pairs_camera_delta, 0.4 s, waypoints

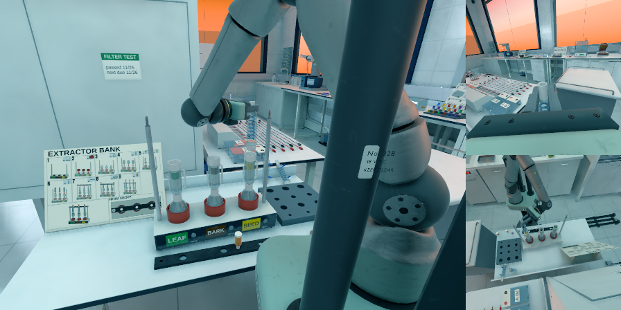R 62 -154 743, 70 -19 68, 71 27 -65, 16. Base. Camera 569, 1 -93 -36

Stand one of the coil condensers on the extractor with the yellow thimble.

position x=+0 y=+3 z=+3 grip=-16 | base forward=+0 left=+0 turn_left=+0.0
